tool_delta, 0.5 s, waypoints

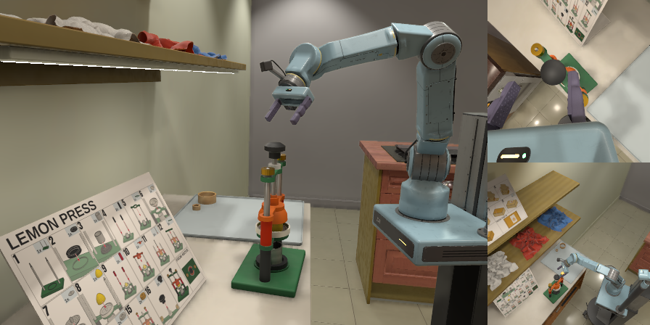R 70 96 964, -53 70 -48, -67 0 74, 72. Base. Camera 495, 0 22 98, 100 -1 0

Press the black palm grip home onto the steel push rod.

R458465444500499500500 B500500500
